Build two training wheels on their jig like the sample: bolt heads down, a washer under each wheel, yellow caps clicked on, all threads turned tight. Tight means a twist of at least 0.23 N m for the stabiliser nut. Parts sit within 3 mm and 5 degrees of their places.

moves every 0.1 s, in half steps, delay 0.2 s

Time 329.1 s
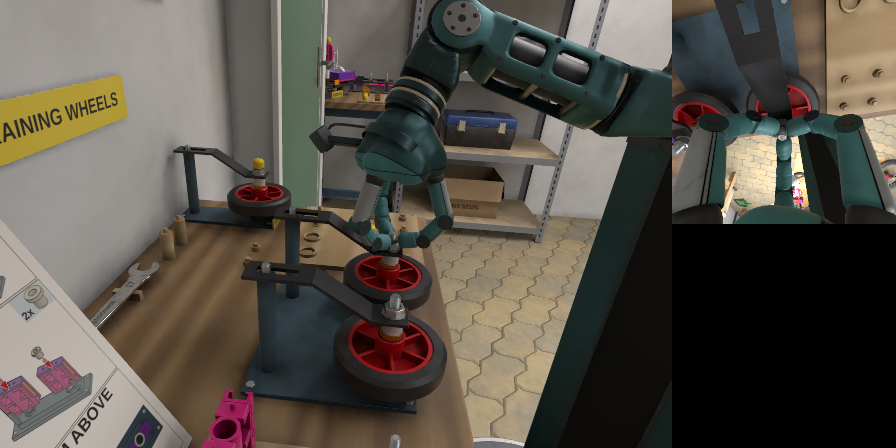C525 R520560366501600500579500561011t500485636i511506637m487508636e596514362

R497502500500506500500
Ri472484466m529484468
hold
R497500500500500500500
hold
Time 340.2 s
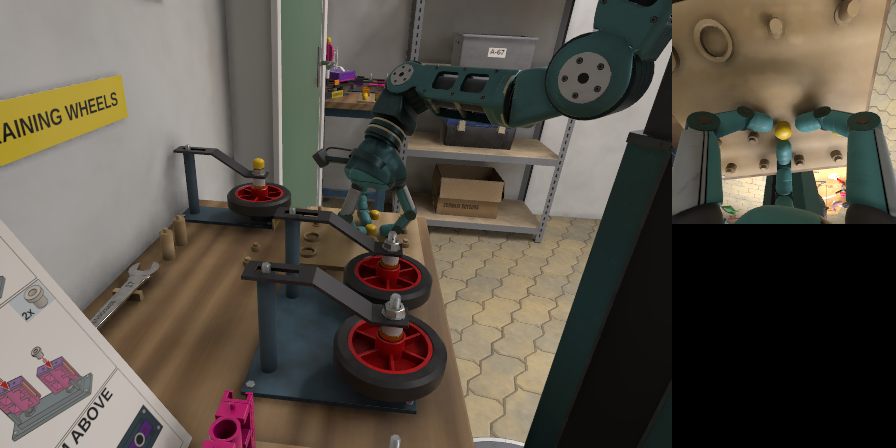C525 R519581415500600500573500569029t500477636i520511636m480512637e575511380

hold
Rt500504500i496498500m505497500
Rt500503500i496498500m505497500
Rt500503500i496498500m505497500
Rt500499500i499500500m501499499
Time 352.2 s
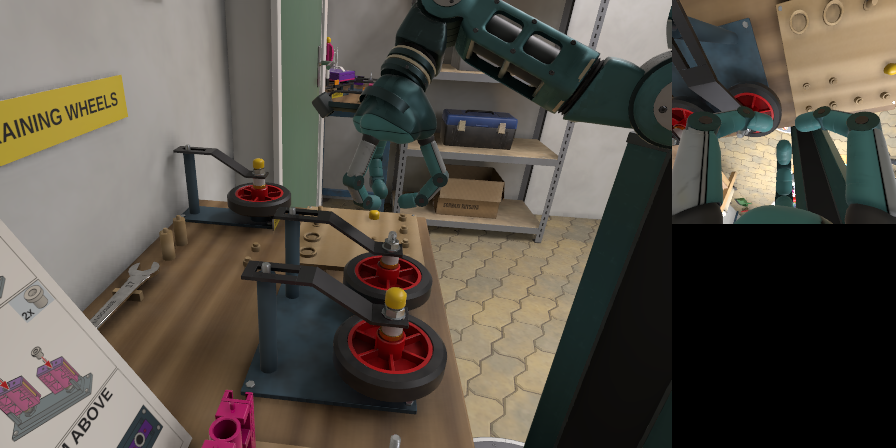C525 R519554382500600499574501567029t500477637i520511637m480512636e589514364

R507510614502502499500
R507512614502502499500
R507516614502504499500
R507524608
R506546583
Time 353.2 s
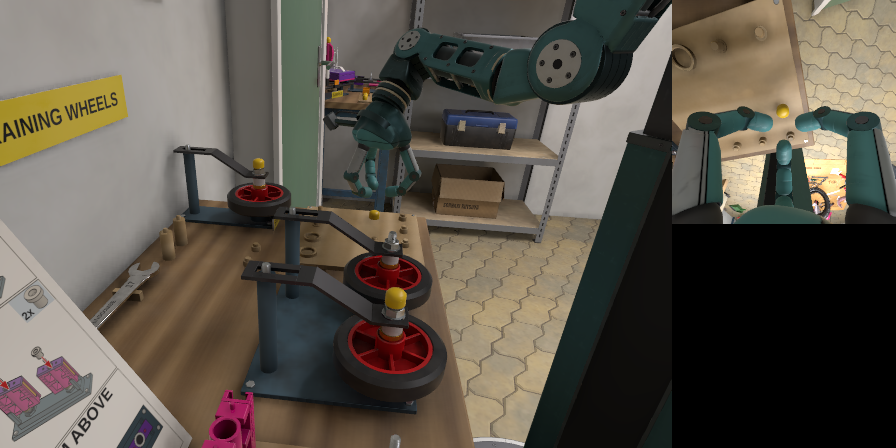C525 R522571431500600500577500564029t500477637i520511637m480512636e573509388

hold
hold
hold
R497516500
R497530500
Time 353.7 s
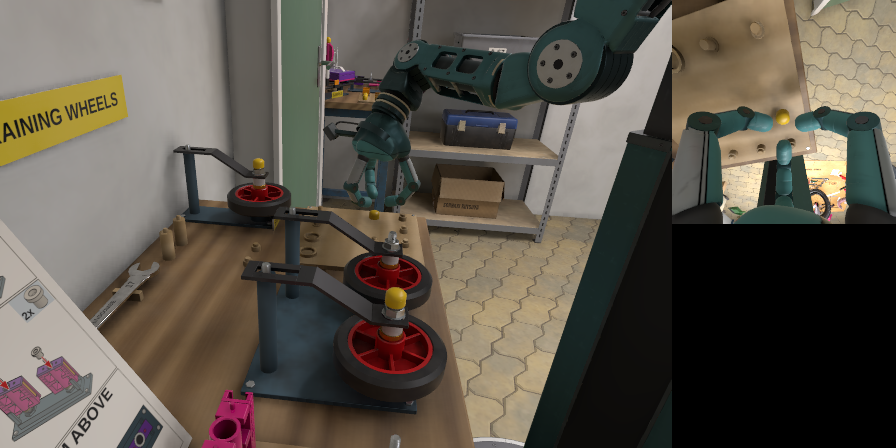C525 R522574431500600500577500564029t500477637i520511637m480512636e573509388

R499534498
R499528498
R500516500
hold
hold
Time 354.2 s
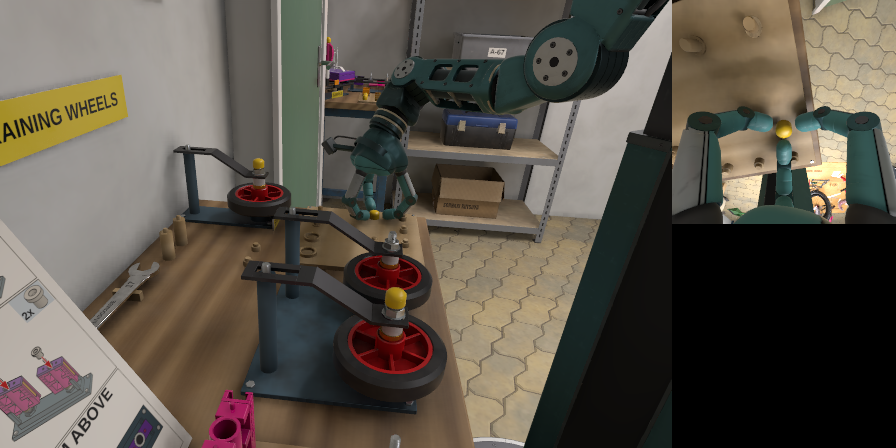C525 R522581431500600500577500564029t500477637i520511637m480512636e572508389

hold
Rt500506500i495497500m504498500
hold
Rm504497500
Rt500504500i495497500m504497500
Rt500503500i495497500m504497500
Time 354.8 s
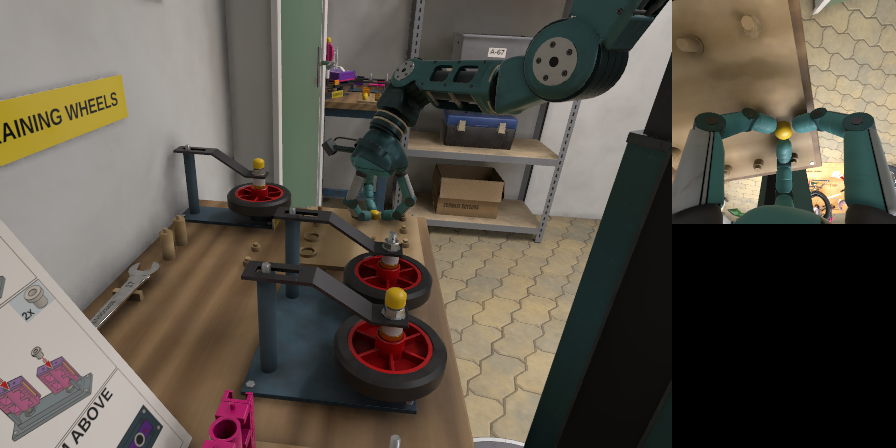C525 R522581431500600500577500564021t500482637i516509637m483510637e572508389

Rt500504500i495497500m504497500
Rt500500499i498499498m502499498
Rt500502497i496497495m505497496
Rt500504496i493496493m507496494
Ri493496495
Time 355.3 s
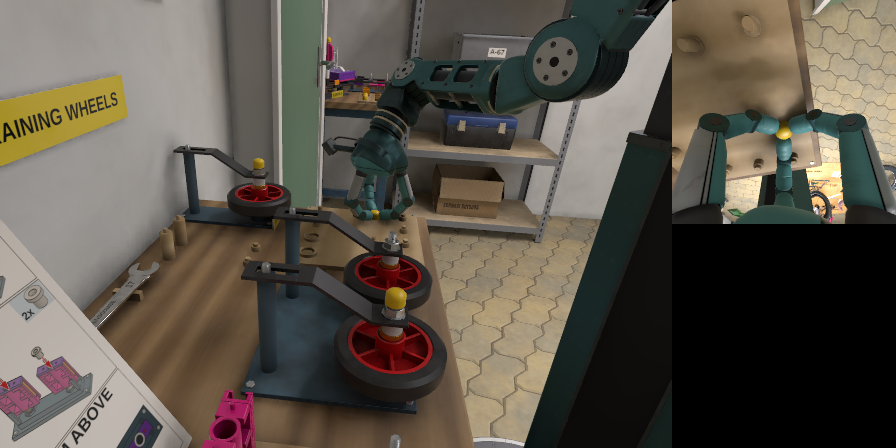C525 R522581431500600501577500564015t500484637i513508638m485509637e572508389

R498492501i494497496
R498480501m505497497
R499468490
R499460472
R498454449
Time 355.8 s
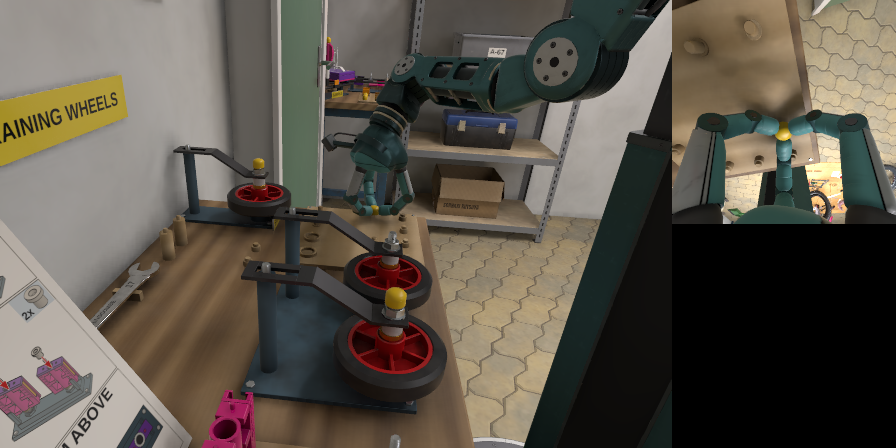C525 R522578431500600501577500564014t500484636i513507636m486508636e572508389

R496454426
R497454409
R498454403497500500500
R497454402
R497456402
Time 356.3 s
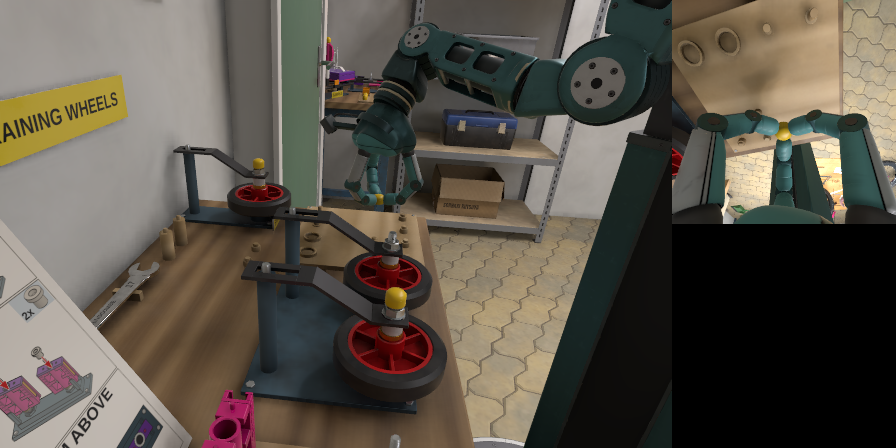C525 R521567414500600501577500564014t500485636i513507636m486508636e578512377

R497456402
R495454400
R495454400
R497456402
R496460408
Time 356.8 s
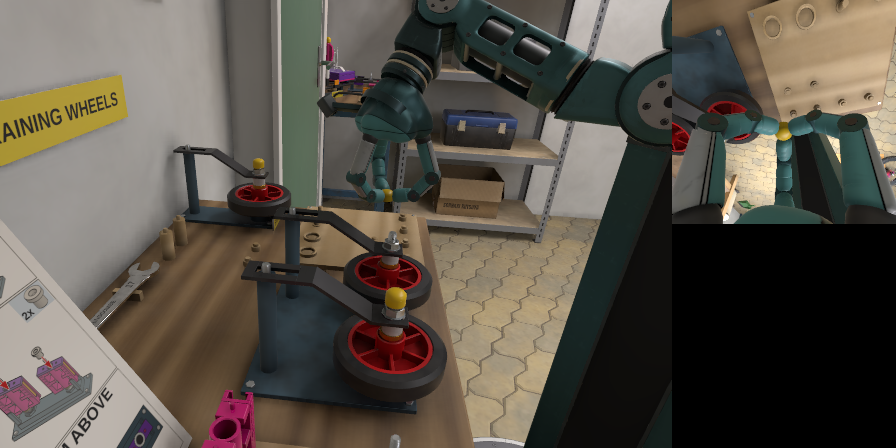C525 R520555388500600500577500564014t500485636i513507636m486508636e587514366

R496464416
R497484436
R498510464
R498522486m505496497
R500514497500498500500
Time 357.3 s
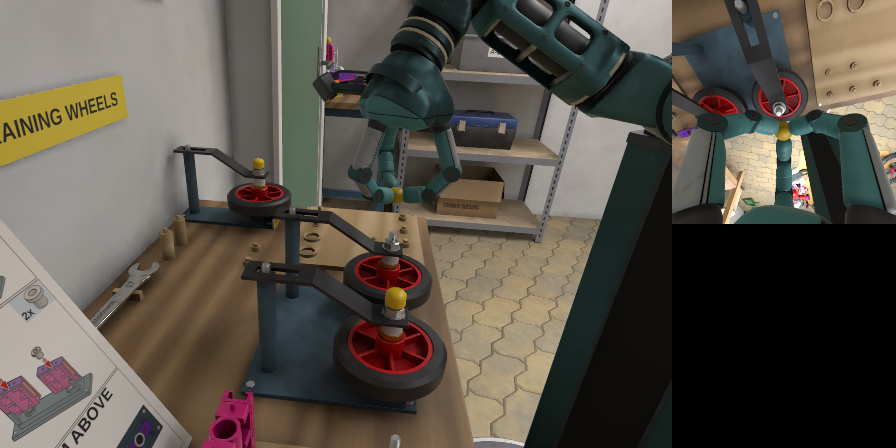C525 R519547367500600500577500564014t500485636i513507636m486508636e592514363

R500504500
Ri495496497m505496497
Ri495496497m505496497
Ri495496497m505496497
Ri495496496m505495496
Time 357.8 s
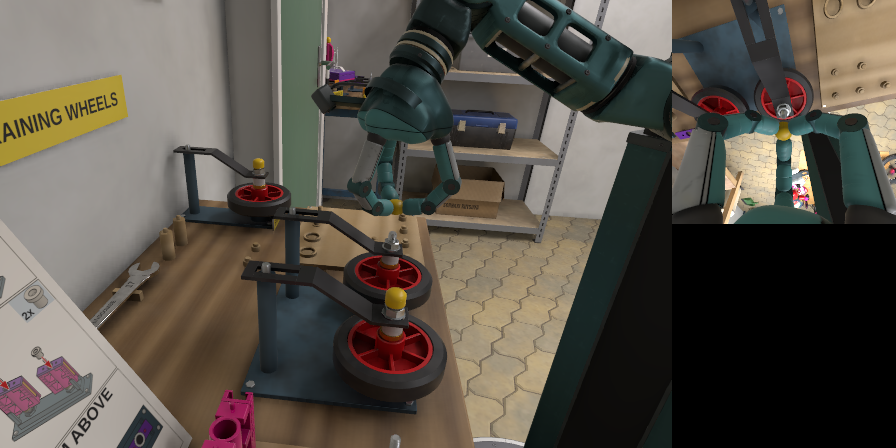C525 R519549366500600500577500564014t500485636i513507636m486508636e593514363

Ri495496496m505495496
Ri495496496m505495496
Ri495496497m505495497
Ri495496497m505495497
R500506500i495496497m505495497
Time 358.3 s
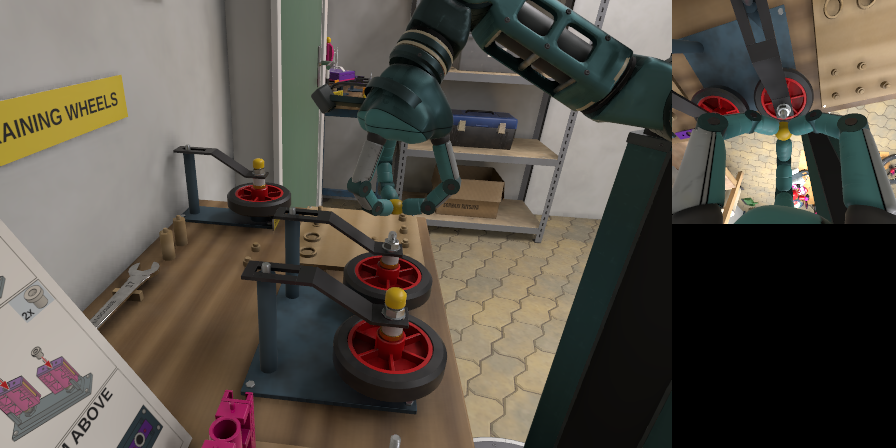C525 R519549366500600500577500564014t500485636i513507636m486508636e593514363

R503518500i495496496m505495496
R503526500i495496496m505495496
R501526502i495496496m505495496
R500524500i495496496m505495496
R500518500i495496496m505495496
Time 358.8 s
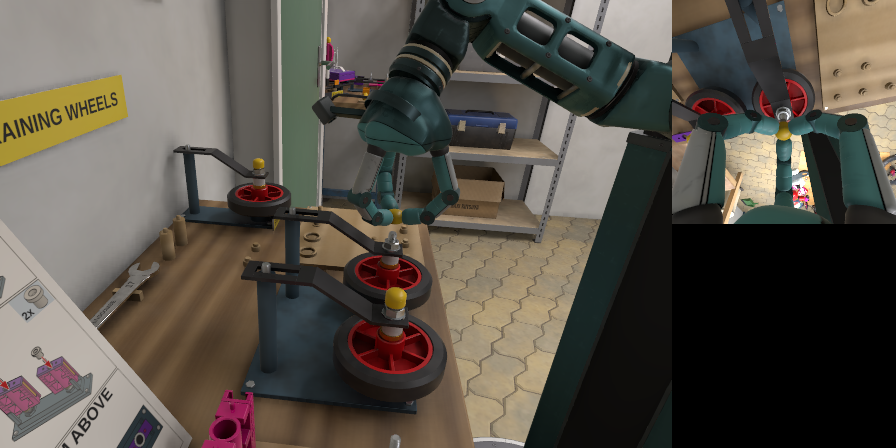C525 R520553366500600500577500564014t500484636i513507636m486508636e594514362

R500514500i495495496m505495496
R500510500i495495496m505495496
R500508500i495495496m505495496
R500504500i495495496m505495496
Ri495495496m505495496
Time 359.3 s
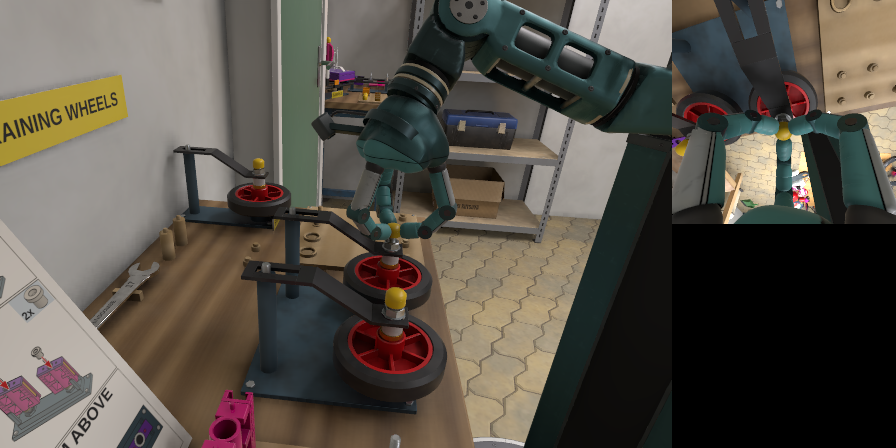C525 R520557366500600500577500564014t500484636i513507636m486508636e596514362

Ri495495496m505495496
Ri495495496m505495496
Rt500510493i488491490m512491490
R500500500t500517486i478486478m522486479
R500502500t500522481i473483469m527483470
R500508500i473483469m527482470
R500510500i473483469m527482470
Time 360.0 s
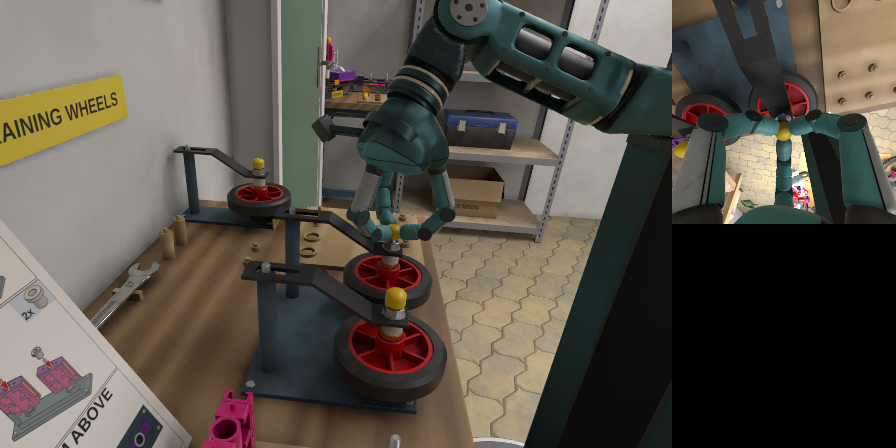C525 R520558366500600500577500564013t500485635i512507636m486508635e596514362

R500512500i473483469m527482469
R500516500i473483469m527482469
R500520500i473483470m527482470
Ri473483470m527482470
R500520500i472484469
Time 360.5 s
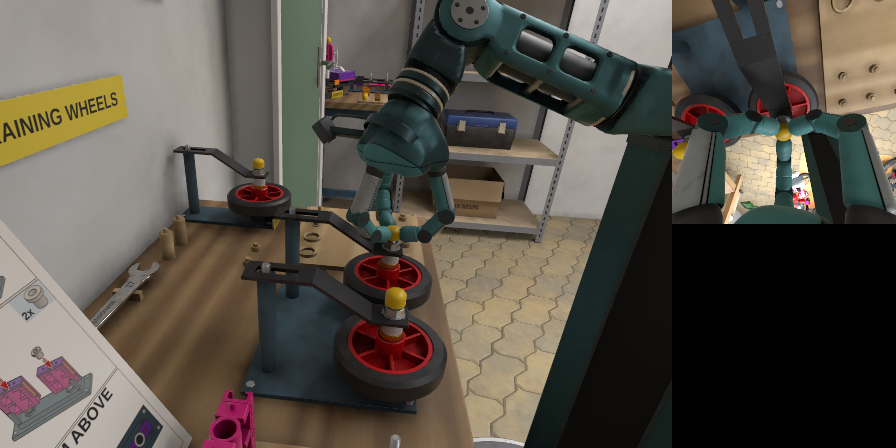C525 R520558366499600500577501564013t500485635i513507635m486508635e596514362

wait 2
R500522500
R501524502
R500526500
R500528500
hold
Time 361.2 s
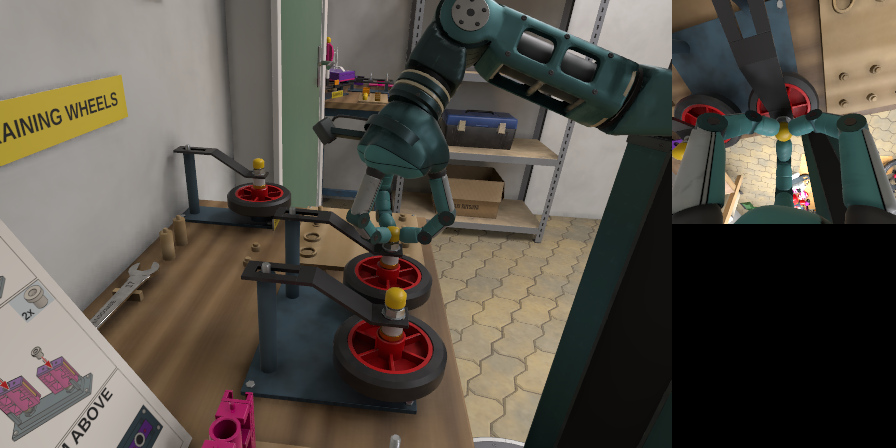C525 R520559366498600500577501564014t500485634i513507635m486508635e596514362

hold
R500520500
R501512502
R500504500
R500494500
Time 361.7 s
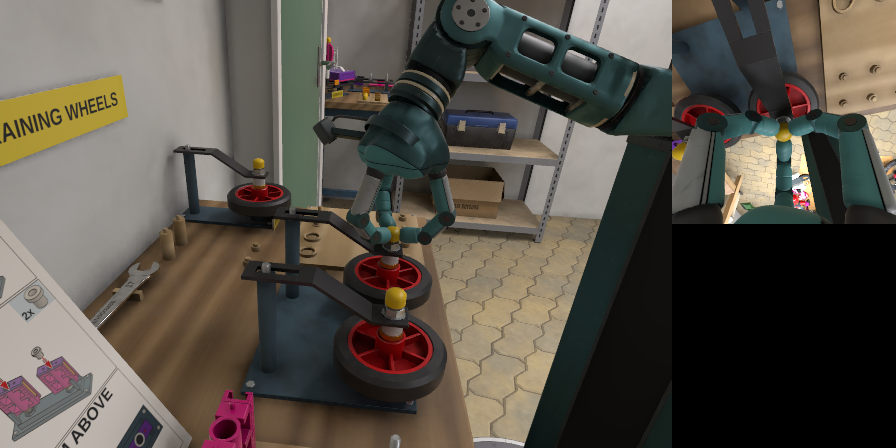C525 R520559366499600500577501564014t500485634i513507635m486508635e596514362

hold
R501494502
R503496500
hold
hold
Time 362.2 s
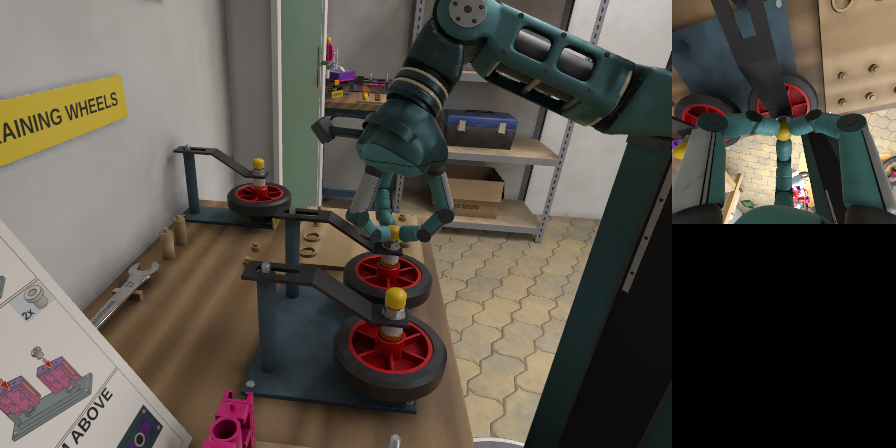C525 R520558367500600500577500564013t500485635i512507636m486508636e596514362

hold
R500502500
R500506500
hold
R500504500
hold
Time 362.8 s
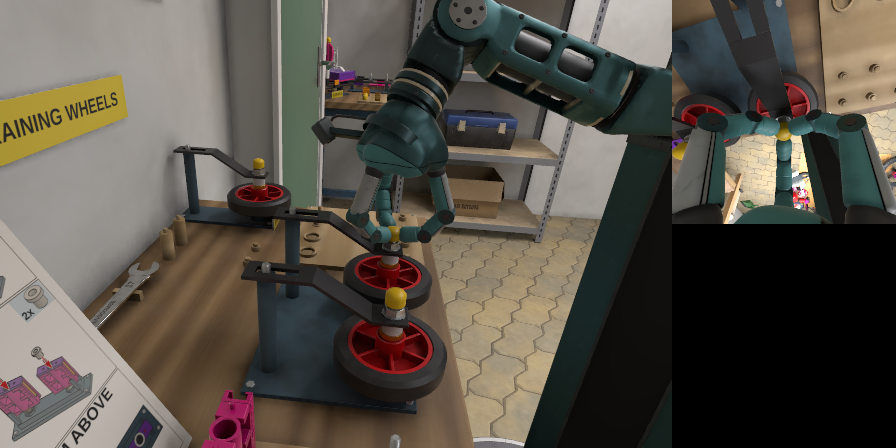C525 R520558366500600500577500564013t500485635i512507636m486508636e596514362

hold
R500500500
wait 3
Rt500514490i480489483m520489483
R500502500t500503499i496498498m504498498
R500504500t500499500i501500500m500500501
Rt500498500m499501500
Rt500498500i502501500m498501500
Rt500497500i502501500m498501500
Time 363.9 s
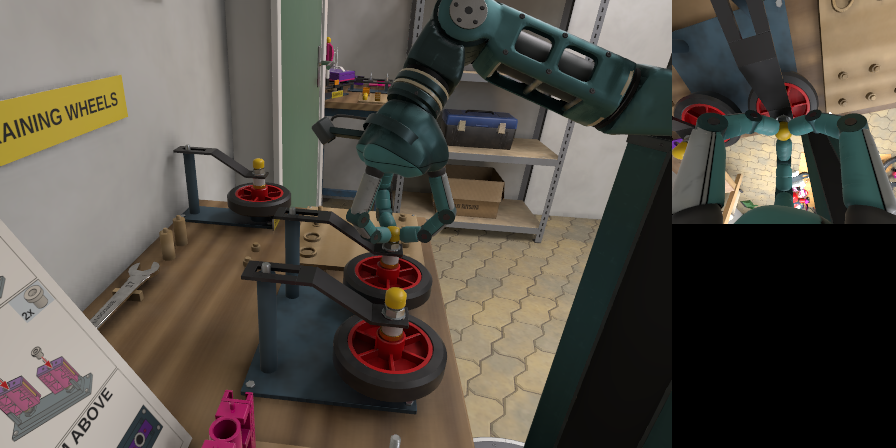C525 R520558366500600500577500564014t500485635i512507636m486508636e596514362

Rt500492500i508504500m493504500
Rt500487501i512507500m489506500
Rt500486502i513508502m488507502
Rt500491502
hold
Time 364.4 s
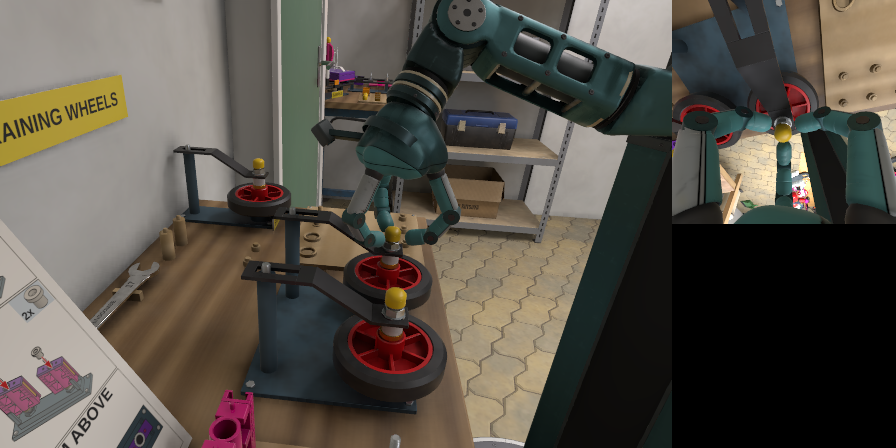C525 R520559366500600500577500564036t500473636i522513636m477513636e596514362

hold
hold
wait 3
R500492500
R502472499
R503450500
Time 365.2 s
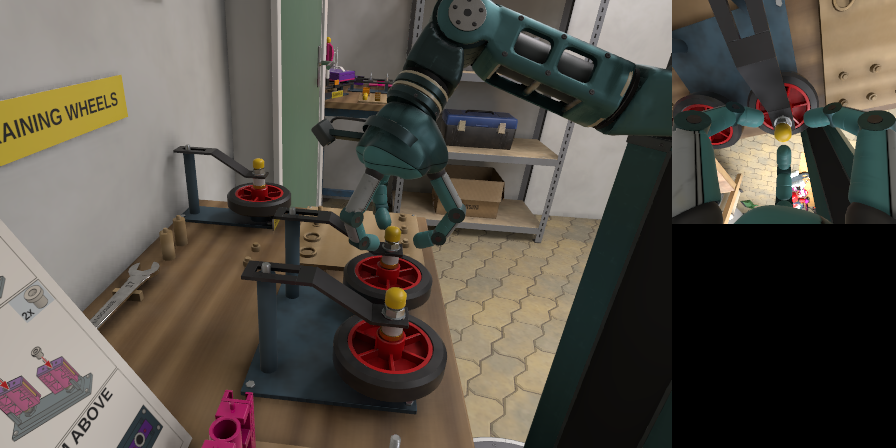C525 R520559366500600500577500564050t500466638i529517638m471517638e596514362

R506430500
R508418501
R511412498
R513416499
R513432499
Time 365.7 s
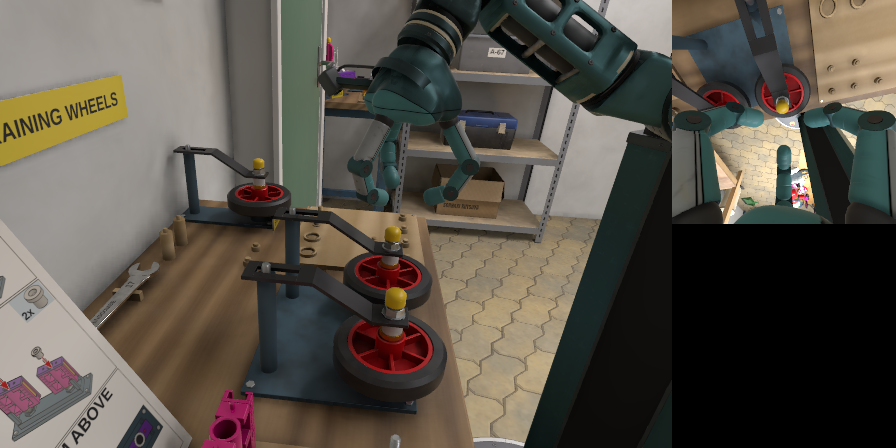C525 R521543366500600500577500564050t500467638i529517638m471517638e593514363

R510452499
hold
R501494502
R500500500
hold
